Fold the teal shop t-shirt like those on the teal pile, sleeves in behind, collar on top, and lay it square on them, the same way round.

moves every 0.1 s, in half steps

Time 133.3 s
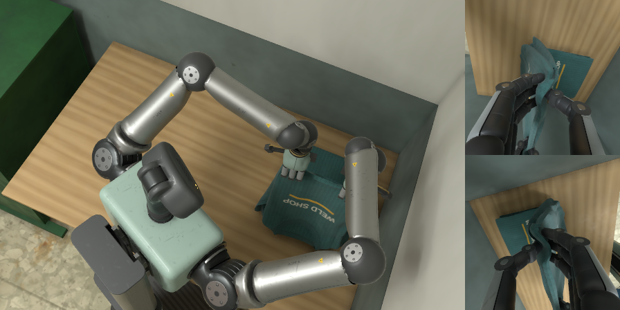C562 R608828396506600504448507415005t500492643i523507645m500514647r477509646e582750322 L565829414506600504527495596003t500508642i523494645m500487647r477492646e490744439

R481470465497494503500 L481470465498504501500
R480472463498494501500e480478475 L479472465499506504500
R480474461498496501500e474470475 L478474462497506503500
R478474462497496503500e480478477 L479476460497504503500
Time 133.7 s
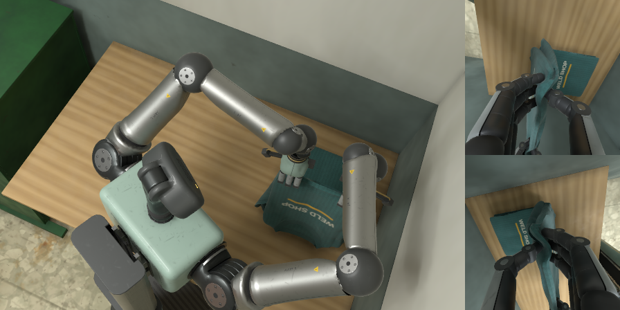C562 R604823387505600503451505413005t500492643i523507645m500514647r477509646e578745315 L562823406504600502531497595003t500508642i523494645m500487647r477492646e489741435

R478478462497494503500e488490478 L480478463497504503500
R482482463498494501500 L481482465499506502500
R483484466498496501500 L483484466499506502500
R483484468498496501500 L481486467498504501500
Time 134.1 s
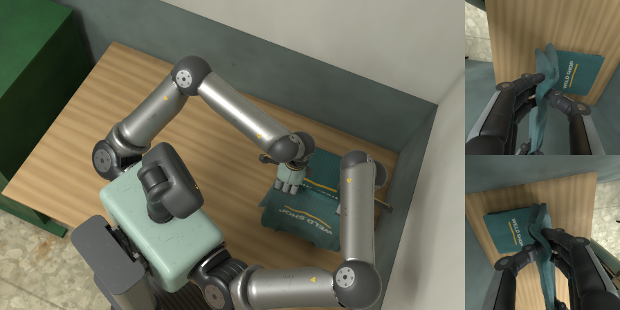C562 R601819379503600501454503411005t500492643i523507645m500514647r477509646e576744308 L559820398502600501534498594003t500508642i523494645m500487647r477493646e488739432

R483486472498496501500 L482486470498504501500e495492488
R483488474 L485488475e496492484
R486490477498498501500 L485492479498502501500
R489492480498498501500 L487494481
